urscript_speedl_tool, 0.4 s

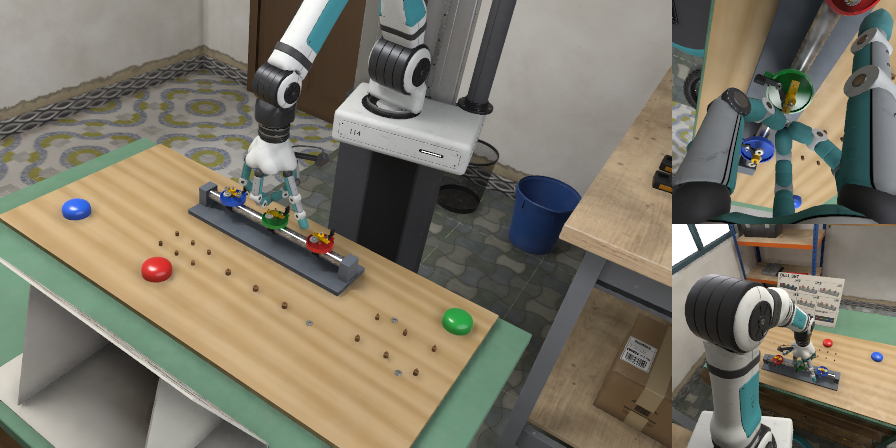R -52 702 1028, 0 100 0, -88 0 -47, 7, tips 0 -11 133, 98 -32 141, 7 9 133, -7 9 133, -101 -32 140. Base. Camera 812, 7 58 81, 99 -12 0

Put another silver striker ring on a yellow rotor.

speedl(in_tool([0.002, 0.004, 0.038, 0.00, 0.00, 0.00]), a=5)
rq_move(255)
set_thumb([0.000, 0.000, 0.000])
set_index([0.000, 0.000, 0.000])
set_middle([-0.003, 0.002, -0.001])
set_ring([0.000, 0.000, 0.000])
set_little([0.000, 0.000, 0.000])
set_base([0.000, 0.000, 0.000])
